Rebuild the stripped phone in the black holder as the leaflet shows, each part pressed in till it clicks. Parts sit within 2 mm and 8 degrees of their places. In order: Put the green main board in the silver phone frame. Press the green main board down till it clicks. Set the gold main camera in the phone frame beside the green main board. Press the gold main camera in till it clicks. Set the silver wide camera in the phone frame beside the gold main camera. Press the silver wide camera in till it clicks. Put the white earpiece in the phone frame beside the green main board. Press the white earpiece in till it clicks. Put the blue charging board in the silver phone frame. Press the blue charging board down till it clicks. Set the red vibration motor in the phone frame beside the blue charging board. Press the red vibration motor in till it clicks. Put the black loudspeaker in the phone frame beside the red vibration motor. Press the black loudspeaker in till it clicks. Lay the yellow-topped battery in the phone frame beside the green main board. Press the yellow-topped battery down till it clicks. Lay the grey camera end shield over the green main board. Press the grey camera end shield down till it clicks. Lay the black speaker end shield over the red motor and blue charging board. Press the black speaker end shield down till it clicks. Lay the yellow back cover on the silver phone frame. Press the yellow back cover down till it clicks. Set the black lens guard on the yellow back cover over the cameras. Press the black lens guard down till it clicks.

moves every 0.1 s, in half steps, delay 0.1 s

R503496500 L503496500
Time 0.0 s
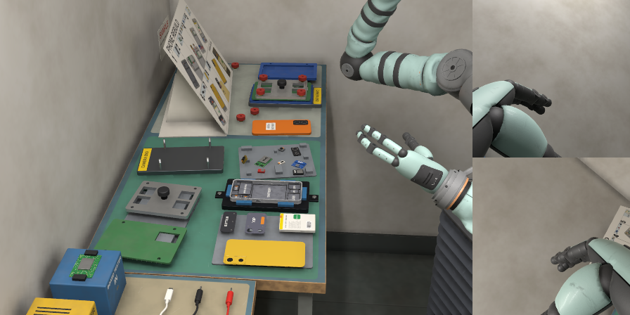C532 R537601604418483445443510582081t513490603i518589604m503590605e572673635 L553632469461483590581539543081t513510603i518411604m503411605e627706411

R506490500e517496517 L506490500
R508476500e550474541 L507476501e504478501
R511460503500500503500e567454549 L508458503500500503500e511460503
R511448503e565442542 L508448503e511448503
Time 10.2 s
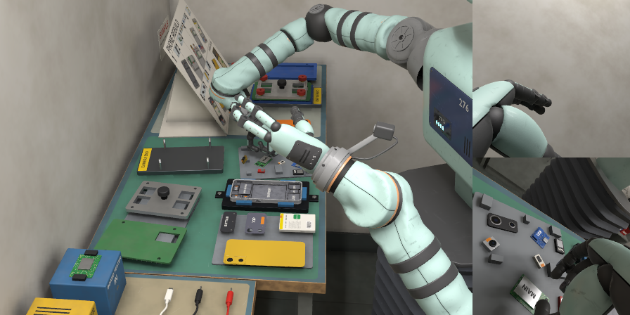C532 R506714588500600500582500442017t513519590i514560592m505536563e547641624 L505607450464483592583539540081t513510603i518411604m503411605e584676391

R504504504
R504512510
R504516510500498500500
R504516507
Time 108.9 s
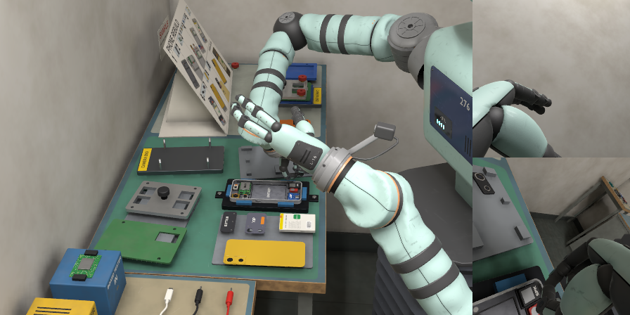C532 R524710554500600500592500540000t515535590i516542591m506538553e526638604 L505607449464482592583539540081t513510603i518411604m503411605e584676391

Rt503518486i504483486m500500498
Rt503515489i504487489
Rt502512491i503489491
Rt502509493i502493495m500501498
R503498500t501507496i501495498m500499500
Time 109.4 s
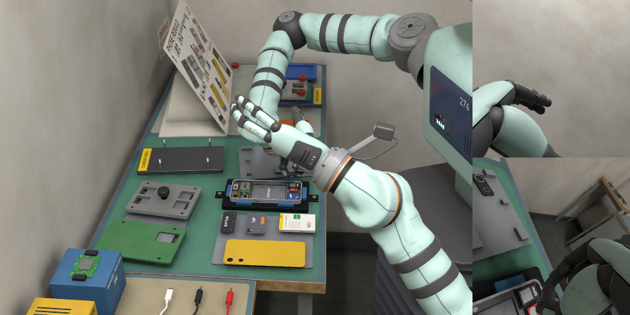C532 R524709554500600500592500540000t515535590i516542591m506538551e526637604 L505607449464483592583539540081t513510603i518411604m503411605e584676391

Rt501497506i499509510m499496512
Rt499475515i499532517m498510542
Rt494459512i500542511m498536551
Rt497459505i501534501m499549538
Rt500476499i503519496
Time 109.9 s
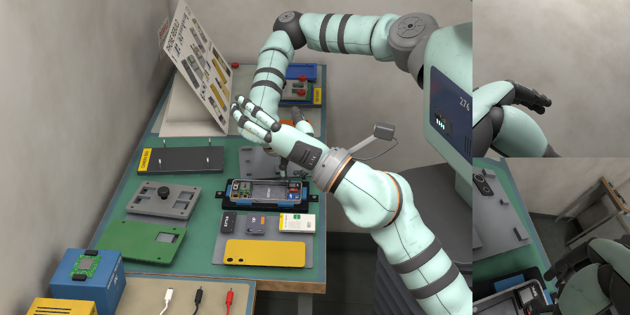C532 R524709554500600500592500540032t513514604i515571608m504545591e526637604 L505607449464483592583539540081t513510603i518411604m503411605e584676391

Rt502490498m500519502
Rt501496499m500512500
hold
R501498493500504500500
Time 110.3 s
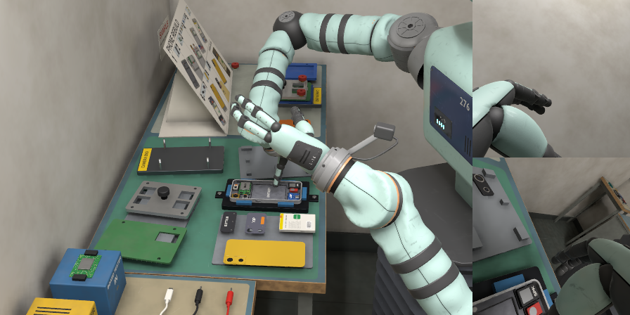C532 R524709554500600500592500540081t513489603i518590604m504584606e526637604 L505607449464483592583539540081t513510603i518411604m503411605e584676391

R501498476500510500500
R500498449499522501500t500501500
R498498419499536501500i500499501
R500500398500546500500
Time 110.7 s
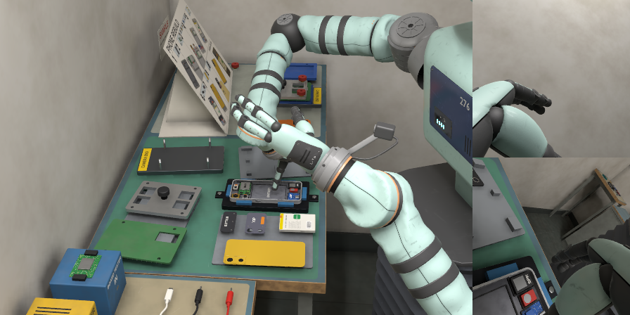C532 R523709548500600500595500531081t513488603i518590604m504589606e524638601 L505607450464483592583539540081t513510603i518411604m503411605e584676391

R500500390500550500500
R498498402499544501500
R500498432497532500500
R501498462497518500500
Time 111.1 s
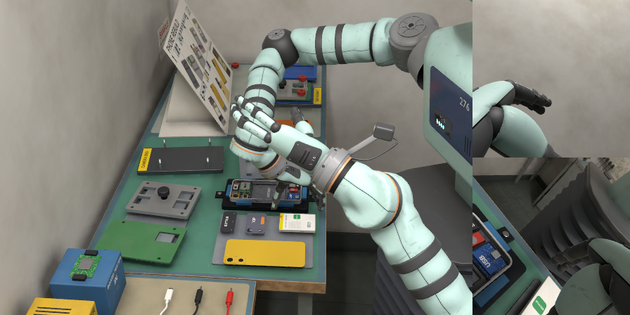C532 R523710526500600501600500498081t513489603i518589604m504589606e519643589 L505608449464482592583539540081t513510603i518411604m503411605e584676391

R501498484
R501498496499502501500
R501498501
hold
